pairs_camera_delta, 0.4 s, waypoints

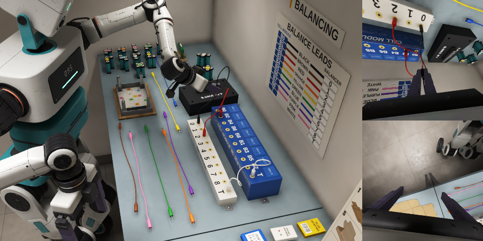R -224 268 923, 8 79 61, 25 -61 76, 128. L 130 -120 1425, 62 19 76, -61 -49 62, 10. Base. Camera 982, 0 -78 -63

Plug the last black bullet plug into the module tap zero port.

R: position x=+0 y=+0 z=+0 | L: position x=+4 y=+9 z=-13 rotation rx=+0.0 ry=-0.2 rz=+0.0 grip=-9
